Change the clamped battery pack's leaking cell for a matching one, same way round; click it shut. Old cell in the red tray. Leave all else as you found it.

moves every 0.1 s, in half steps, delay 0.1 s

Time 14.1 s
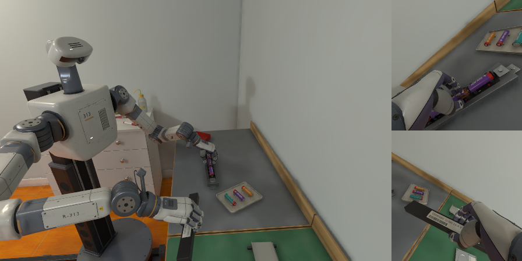C526 R488633366526595518596473503027t515526624i522569626m504568625r487567622l473566609e374586330 L512662484508600500400508497014t515468625i524439626m505439625r490460565l478461558e436648543

Rt502545477l500498500 Lt507454473i495525488m500523487r500500497l501499497
L501498501m502522488r500500497
L500488500r500500497l500500498
L499476499i494524489r500500497l500500498
L497458503500500497500
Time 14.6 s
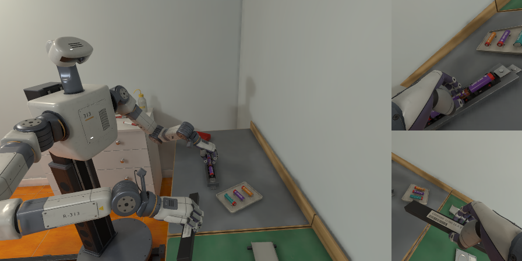C526 R488633366526595518596473503027t515526624i522569626m504568625r487567622l472566609e374586330 L512661484508600500400508497012t515468624i526441625m505441625r490460560l479460554e436648543

L495450512499498496500r500499498l500499498
L492454542498498489500t506456474i498526488m501521489r500499498
L486468574497496484500
L478482602497494479500
L476490612496492477500t504456474r499499499l500499499
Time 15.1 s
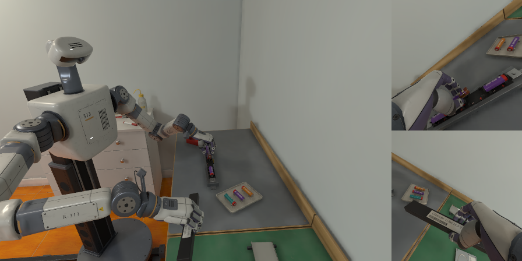C526 R488633366526595518596473503027t515526624i522569626m504568625r487567622l472566609e374586330 L510652493516599499401516494011t517467624i523439626m505441625r490459557l479459552e435646549

L476494615498492480500e416474607
Rl501497499 L476496612501492486500
L478498611503492492500t503456474r500498499
L479502612504492496500
L480504614506492500500
